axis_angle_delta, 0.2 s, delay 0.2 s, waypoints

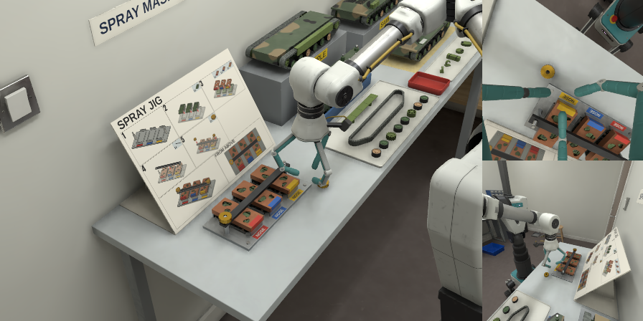R 496 -102 840, 0 1 -100, -19 98 1, 44, tips 0 -28 167, 25 14 168, -24 14 167. Base. Camera -201 721 1745, 60 -52 -61, -69 -72 -5

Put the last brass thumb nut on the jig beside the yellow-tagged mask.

position: -0.8 -4.7 -2.3; rotation: 0.00 0.00 1.00 36.4; gripper: 4.4; thumb: 0.0 0.0 0.0; index: 0.0 0.0 0.0; middle: 0.1 0.1 0.0
base: 0.0 0.0 0.0
